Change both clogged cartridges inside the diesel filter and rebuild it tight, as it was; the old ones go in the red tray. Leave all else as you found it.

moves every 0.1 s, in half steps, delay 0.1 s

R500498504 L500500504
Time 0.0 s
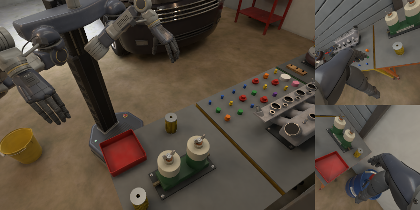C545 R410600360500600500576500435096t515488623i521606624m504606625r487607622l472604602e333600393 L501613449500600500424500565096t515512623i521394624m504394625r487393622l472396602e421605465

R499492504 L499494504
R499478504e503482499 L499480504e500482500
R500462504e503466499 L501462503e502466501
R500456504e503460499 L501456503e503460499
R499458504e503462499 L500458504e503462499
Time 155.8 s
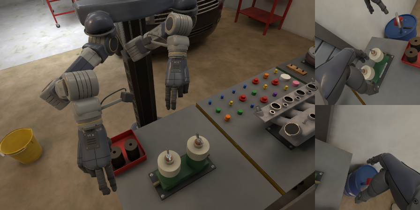C545 R457614313500600500518500402096t515488623i523602625m506606625r490540566l479539559e402604383 L505610375500600500513500599081t515501624i524406625m506406625r490459566l478461560e472601449

hold
hold
hold
hold
hold
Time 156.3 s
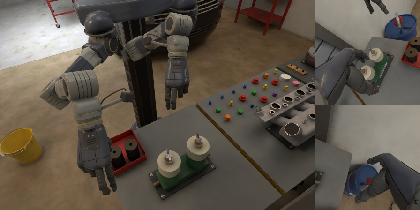C545 R457614313500600500518500402096t515488623i523602625m506606625r490540566l479539559e402604383 L505610375500600500513500599081t515501624i524406625m506406625r490459566l478461560e472601449

done
